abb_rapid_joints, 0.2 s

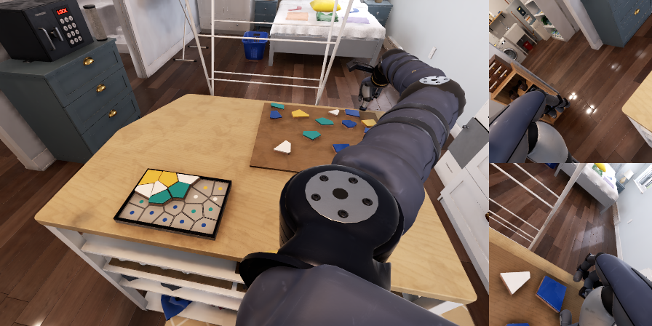R joints 83 109 -100 36 103 -46 4, 79 -942 55, 0 1 -100, 22 -98 -1, 29, tips 16 17 107, 16 77 108, 6 44 74, -10 40 66, -22 39 59. L joints 94 12 -69 82 56 -97 63, 610 -9 232, 1 0 -100, -100 0 -1, 96, tips 15 12 123, 21 -106 124, 4 -106 125, -13 -107 122, -28 -104 102. Torso joints 635. Base. Head -61 44. Camera 90 -73 496, 35 -63 -70, -88 -48 0
T_ROB_R: MoveAbsJ [83.4,109.4,-100.4,35.8,102.8,-45.7,3.7], vmax, fine, tool0;
T_ROB_R: g_MoveTo 28.5;
T_ROB_R: Set_thumb [16.4,16.8,106.6];
T_ROB_R: Set_index [16.2,77.1,107.6];
T_ROB_R: Set_middle [6.2,43.6,74.2];
T_ROB_R: Set_ring [-9.9,40.2,66.2];
T_ROB_R: Set_little [-21.5,39.2,59.5];
T_ROB_L: MoveAbsJ [94.0,11.6,-69.4,82.5,55.7,-97.1,62.8], vmax, fine, tool0;
T_ROB_L: g_MoveTo 96.0;
T_ROB_L: Set_thumb [15.1,12.0,123.1];
T_ROB_L: Set_index [21.1,-105.7,124.2];
T_ROB_L: Set_middle [4.0,-106.2,125.3];
T_ROB_L: Set_ring [-12.5,-106.9,121.5];
T_ROB_L: Set_little [-28.1,-104.4,102.2];
Set_torso [635.2];
Set_base [0.0,0.0,0.0];
Set_head [-61.1,44.2];

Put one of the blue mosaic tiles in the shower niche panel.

T_ROB_R: MoveAbsJ [84.0,108.5,-101.3,34.2,103.0,-45.4,3.3], vmax, fine, tool0;
T_ROB_R: g_MoveTo 28.0;
T_ROB_R: Set_thumb [16.5,16.7,106.4];
T_ROB_R: Set_index [16.2,77.2,107.6];
T_ROB_R: Set_middle [6.2,43.7,74.3];
T_ROB_R: Set_ring [-9.9,40.3,66.4];
T_ROB_R: Set_little [-21.1,39.1,59.3];
Set_head [-61.0,44.2];
